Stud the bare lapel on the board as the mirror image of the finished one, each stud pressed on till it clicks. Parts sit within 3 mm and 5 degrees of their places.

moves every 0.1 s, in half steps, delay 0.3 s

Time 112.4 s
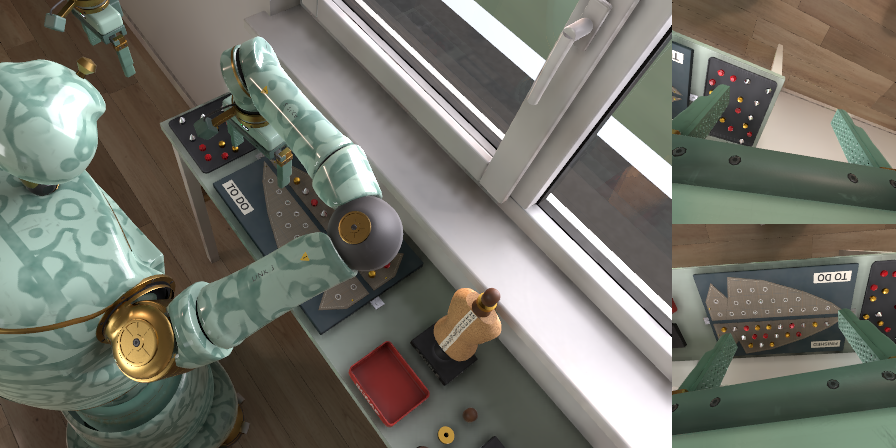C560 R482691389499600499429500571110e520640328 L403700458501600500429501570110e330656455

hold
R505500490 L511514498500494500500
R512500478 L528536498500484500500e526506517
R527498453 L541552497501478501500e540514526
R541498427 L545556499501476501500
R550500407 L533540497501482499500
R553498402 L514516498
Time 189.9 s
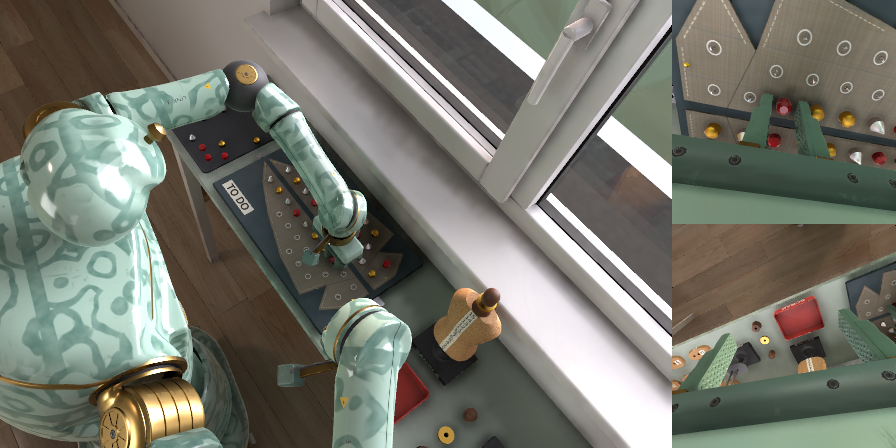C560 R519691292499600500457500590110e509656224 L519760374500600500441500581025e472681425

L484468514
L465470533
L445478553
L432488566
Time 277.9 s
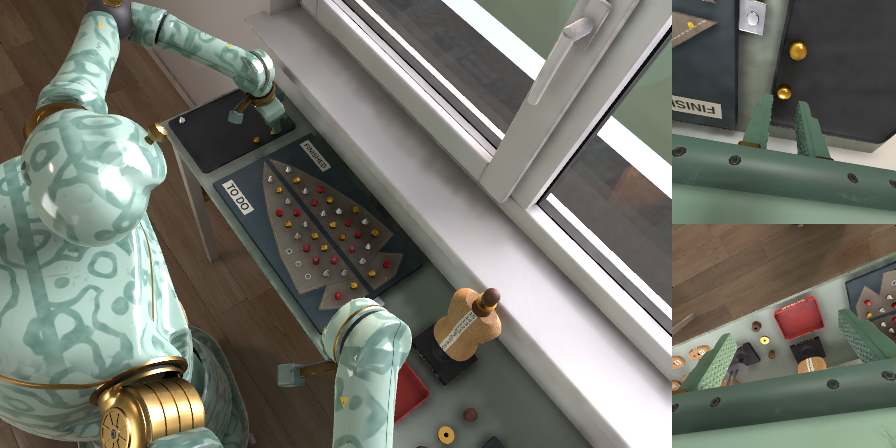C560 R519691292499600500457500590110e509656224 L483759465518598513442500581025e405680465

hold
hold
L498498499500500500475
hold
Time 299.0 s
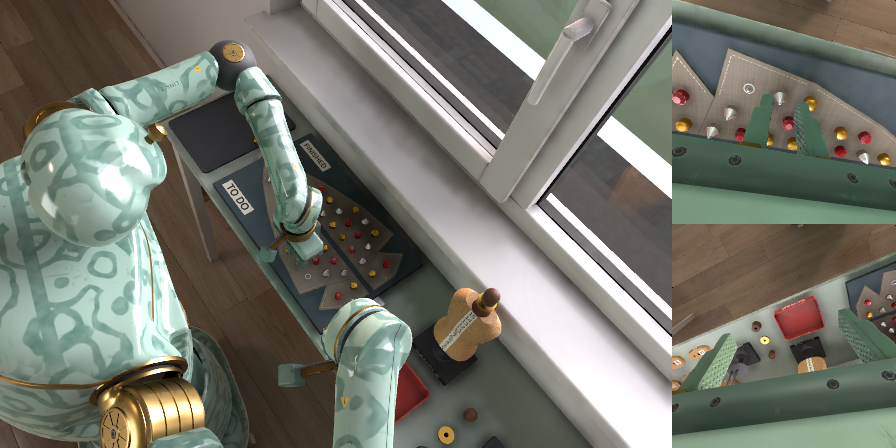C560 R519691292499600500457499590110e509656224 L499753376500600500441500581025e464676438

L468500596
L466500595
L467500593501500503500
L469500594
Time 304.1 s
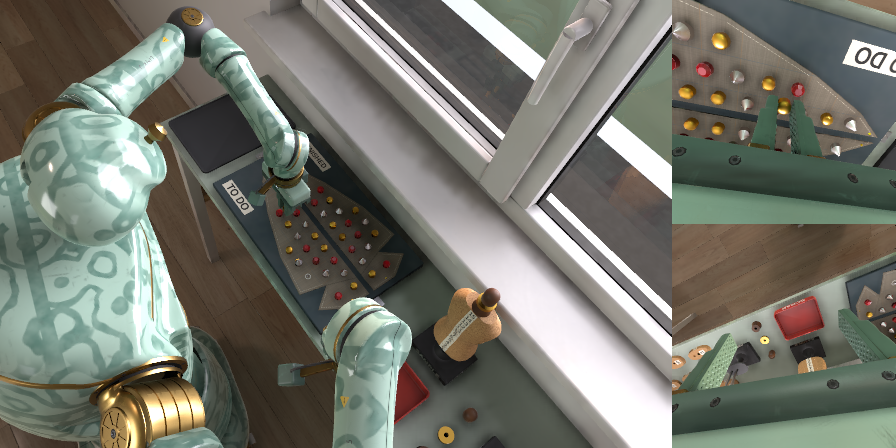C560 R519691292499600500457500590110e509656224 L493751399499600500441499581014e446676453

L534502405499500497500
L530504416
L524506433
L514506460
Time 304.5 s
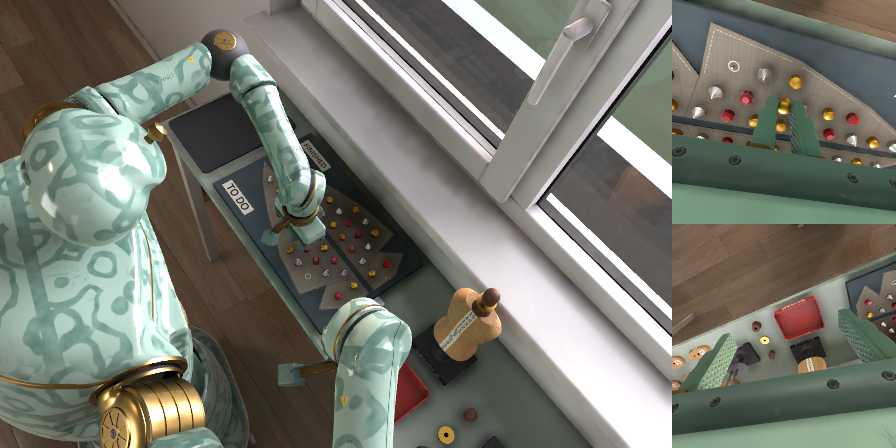C560 R519691292499600500457500590110e509656224 L501752375499600500441499581014e466676435

L505504482
L500502496
hold
hold
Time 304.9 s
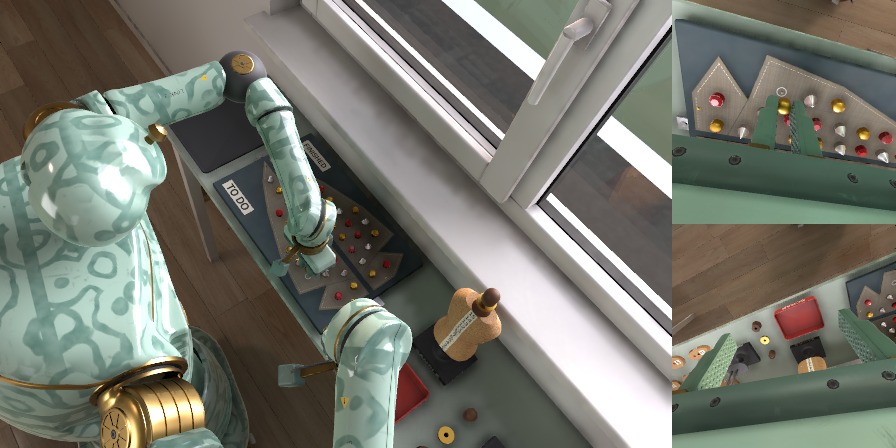C560 R519691292499600500457500590110e509656224 L505753365500600500441500581014e472677427

L500508500
L498518499
L498520499
L500516500
L499516502
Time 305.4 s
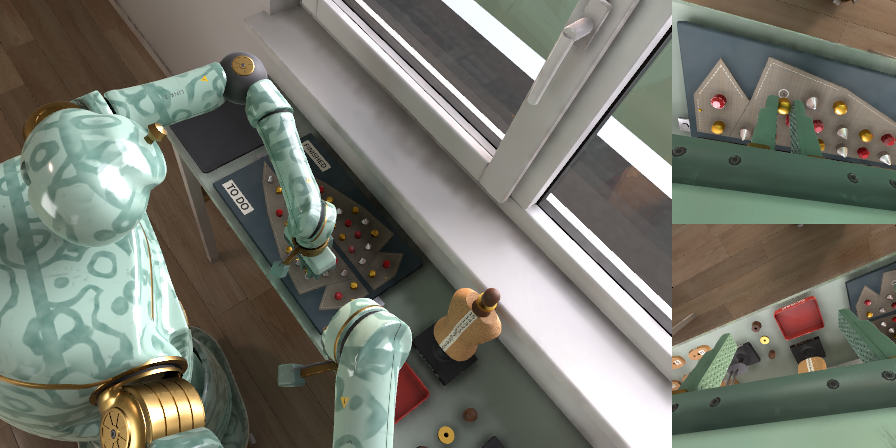C560 R519691292499600500457500590110e509656224 L505755365500600500441500581014e472679426

L497516501
L498514499
L500514500
L500518500
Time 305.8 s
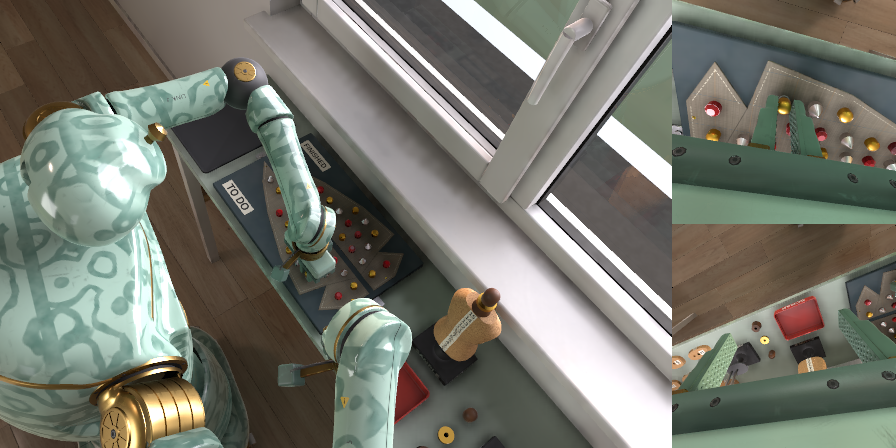C560 R519691292499600500457499590110e509656224 L505759365500600500441500581014e472681426

L499520502
L497522501
L497524501
L497524501
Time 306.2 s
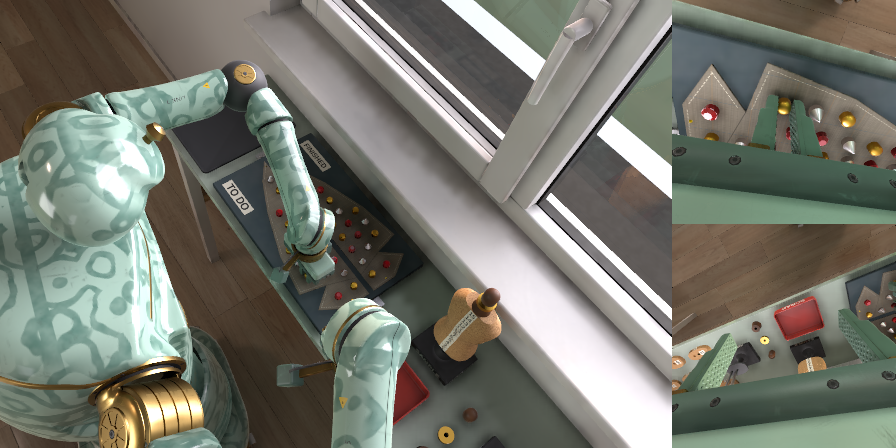C560 R519691292499600500457500590110e509656224 L505760365500600500441501581015e472682426

L497528501
L497530501
L497526501
L497512501
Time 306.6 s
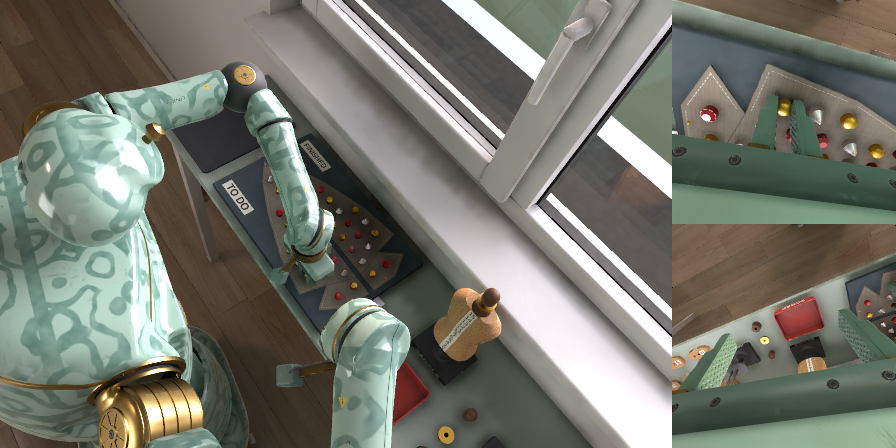C560 R519691292499600500457500590110e509656224 L505761365501600500441501581015e472682426

L497496501
L497492501
hold
hold
hold
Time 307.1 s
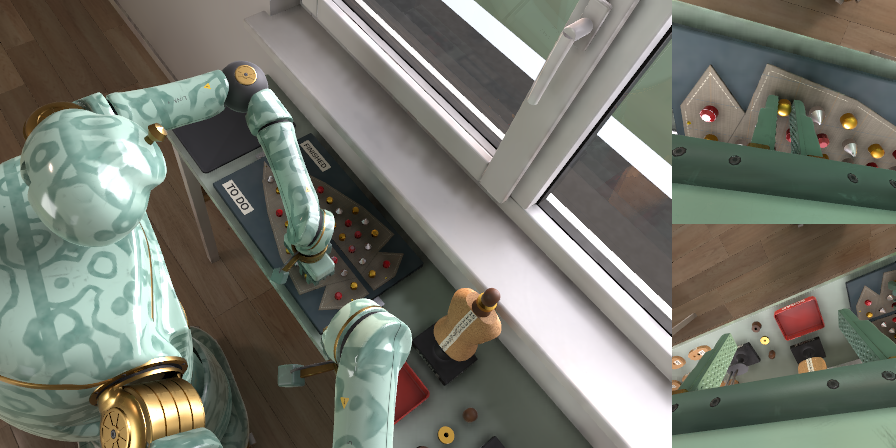C560 R520691292499600500457499590110e509656224 L505761365500600500441500581015e472682426

L498492499502502501510
hold
hold
L500492500
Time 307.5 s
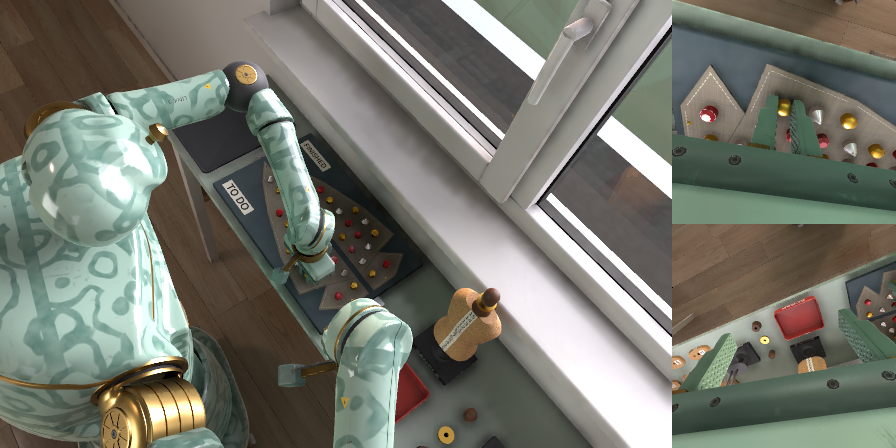C560 R520691292499600500457499590110e509656224 L505760365500600500441500581019e472682426

L499482502
L497468505
L496456512
L493446530
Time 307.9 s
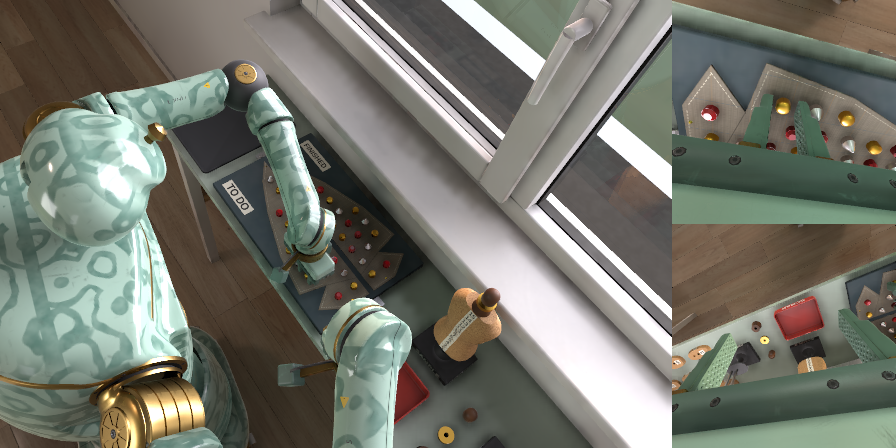C560 R519691292499600500457500590110e509656224 L505758365500600500442500581025e472680426

L488438548
L484438557e460466551
L483442563
L483446563
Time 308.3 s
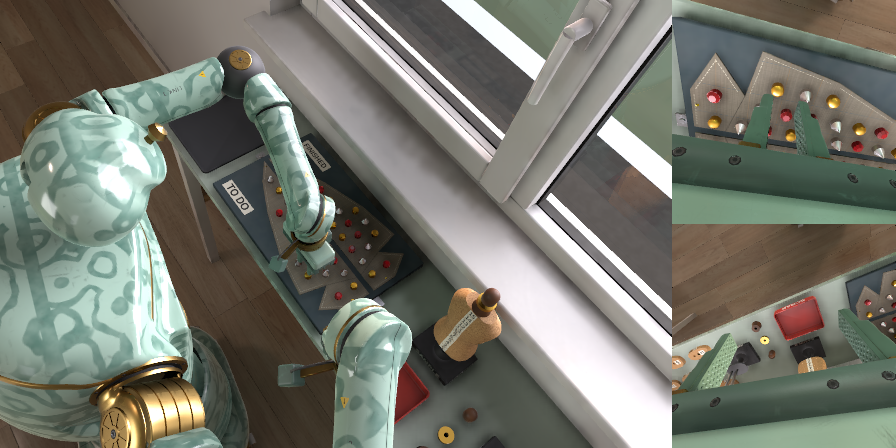C560 R519691292499600500457499590110e509656224 L504750368500600500442500581025e470674429

L485450560
L488462545
L492476528
L495488513
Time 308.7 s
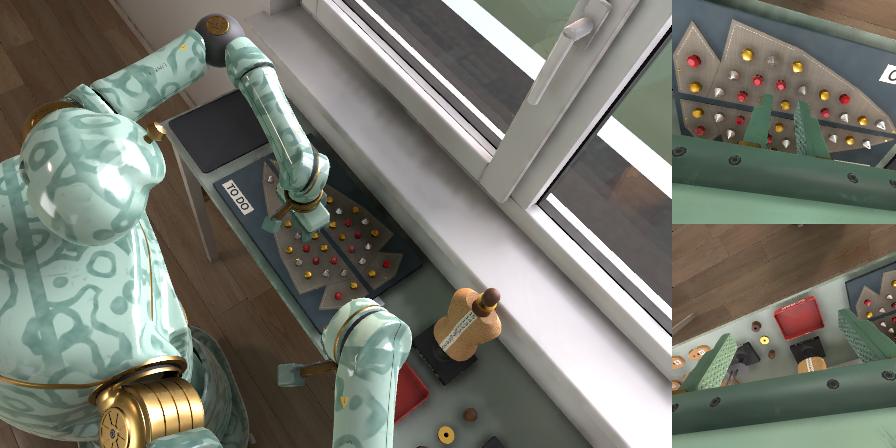C560 R519691292499600500457499590110e509655224 L500736383500600500442500581025e458665442

hold
hold
hold
hold
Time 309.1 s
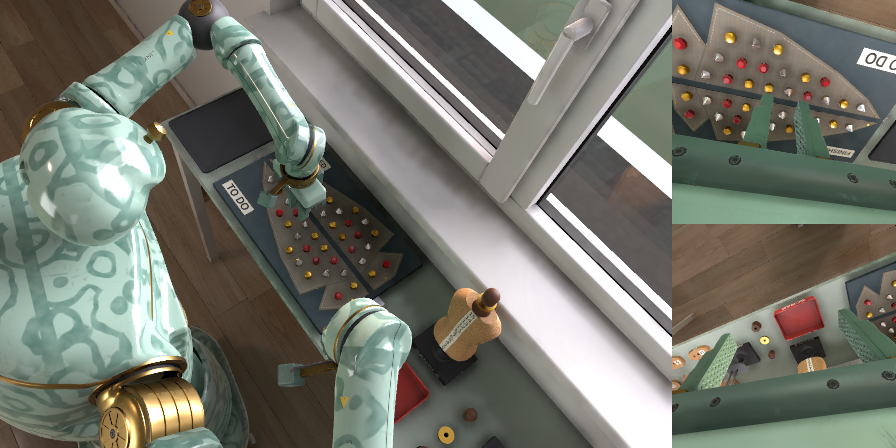C560 R519691292499600500457499590110e509655224 L499731389500600500442500581025e455663445

hold
hold
hold
hold
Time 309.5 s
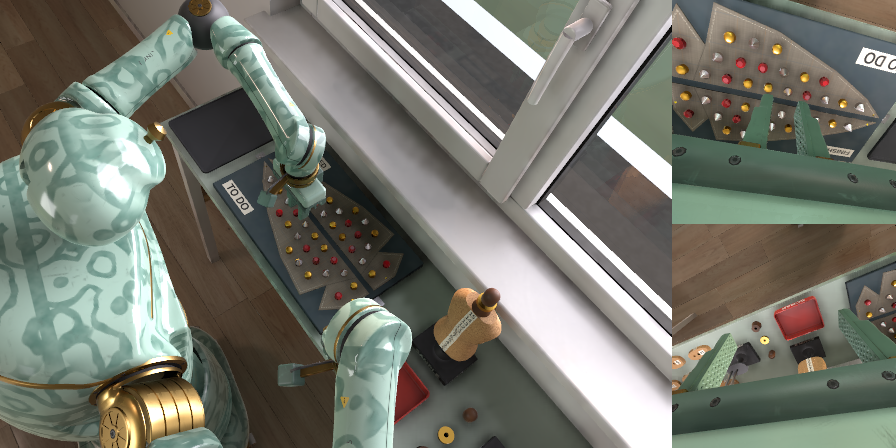C560 R519691292499600500457500590110e509655224 L499731389500600500442500581025e455663445

hold
hold
hold
hold
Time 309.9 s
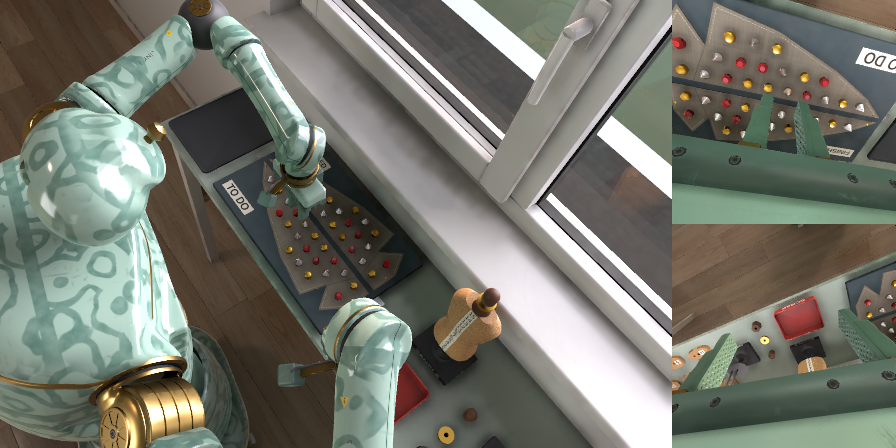C560 R519691292499600500457500590110e509655224 L499731389500600500442500581025e455663445

done
